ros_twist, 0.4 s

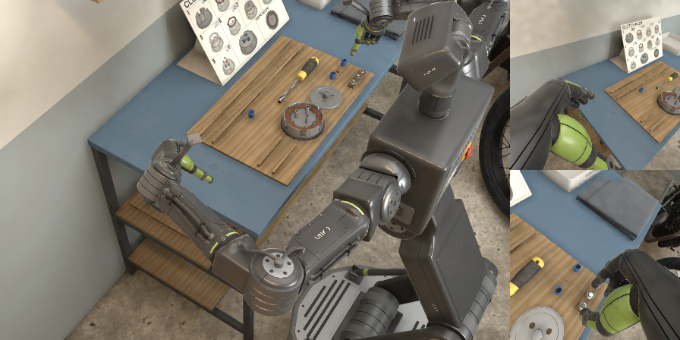R 391 -459 165, 21 24 -95, 21 -96 -20, 20, tips 15 23 124, 15 71 125, 6 44 74, -10 40 66, -21 39 59. L 424 305 358, -21 -61 -77, -94 33 -1, 96, tips 15 12 123, 21 -106 124, 4 -106 125, -13 -107 122, -28 -104 102. Base. Camera -167 980 1434, 34 -53 -78, -84 -55 1

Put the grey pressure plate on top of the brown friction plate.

right_twist: {linear: {x: 0.017, y: 0.121, z: -0.091}, angular: {x: -0.10, y: -0.26, z: 0.59}}
right_gripper: {position: 0.020}
right_thumb: {thumb_x: 0.000, thumb_y: 0.000, thumb_z: 0.000}
right_index: {index_x: 0.000, index_y: 0.000, index_z: 0.000}
right_middle: {middle_x: 0.000, middle_y: 0.000, middle_z: 0.000}
right_ring: {ring_x: 0.000, ring_y: 0.000, ring_z: 0.000}
right_little: {little_x: 0.000, little_y: 0.000, little_z: 0.000}
left_twist: {linear: {x: 0.000, y: 0.000, z: 0.000}, angular: {x: 0.00, y: 0.00, z: 0.00}}
left_gripper: {position: 0.096}
left_thumb: {thumb_x: 0.000, thumb_y: 0.000, thumb_z: 0.000}
left_index: {index_x: 0.000, index_y: 0.000, index_z: 0.000}
left_middle: {middle_x: 0.000, middle_y: 0.000, middle_z: 0.000}
left_ring: {ring_x: 0.000, ring_y: 0.000, ring_z: 0.000}
left_little: {little_x: 0.000, little_y: 0.000, little_z: 0.000}
cmd_vel: {linear: {x: 0.000, y: 0.000}, angular: {z: 0.000}}
